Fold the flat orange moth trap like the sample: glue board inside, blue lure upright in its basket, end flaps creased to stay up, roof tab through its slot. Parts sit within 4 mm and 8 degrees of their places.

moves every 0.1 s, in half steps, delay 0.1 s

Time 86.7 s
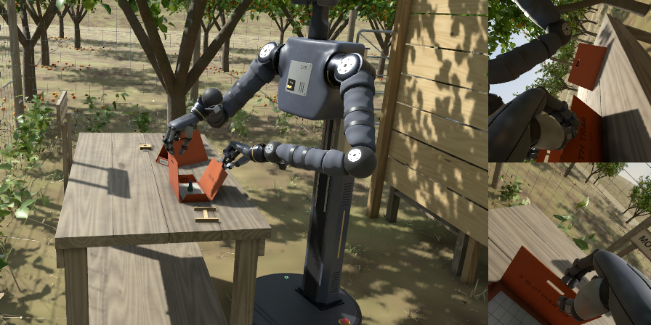C517 R449624661487599492412485455018t515530625i524563625m507564626r490540566l479539560e480611751 L490638672428569512530546416000t515457624i524448625m505450625r490459560l478460554e589605592

L446494485502504505500
R499510502i501503501m499496497 L446502485500504504500
L449510487501506503500
L451516487501506503500
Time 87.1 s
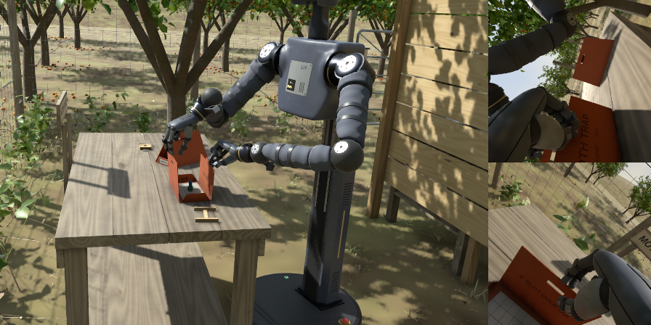C517 R449624661487599492412485455018t515530625i524563625m506564626r490540566l479539560e480611751 L479637669426566515525548416000t515457624i524448625m505450625r490459560l478460554e578600589

R499510502503500497500 L455522489500506504500
R501506503506496490500m500501501 L464526492500504504500
R502504505512494481500m500503502 L475526492501504503500
R506502507514492475500i499497499 L483522495
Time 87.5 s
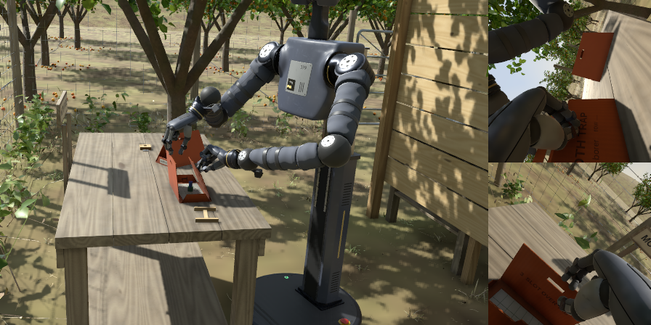C517 R449624661489599493412487455019t515530625i525568627m506560624r490540566l479539560e479611751 L471641667425564518521549415000t515457624i524448625m505450625r490459560l478460554e569597589

R510502508515490472500i499495499 L489516496
R516504513516488470500i499494498 L494510500500500500500
R525504514518488471500
R525502512518488471500
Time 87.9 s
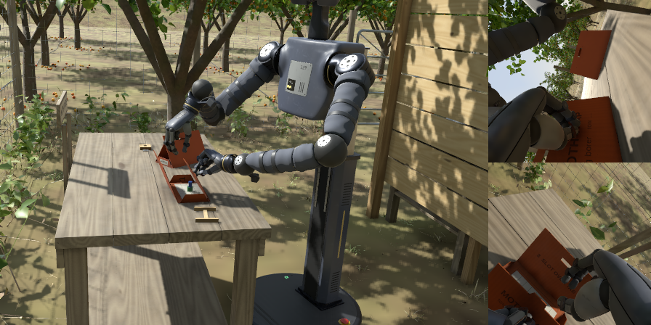C517 R452624664511599505416512447018t515530625i524563625m506563625r490540566l479539560e476608747 L468645666425563519520549415000t515457624i524448625m505450625r490459560l478460554e567597590

R520504510519488469500i500500501
R517506507517490472500i500501501
R517510507514492480500e487484490 Lt500497500m501502499
R511508504507496488500e487486501
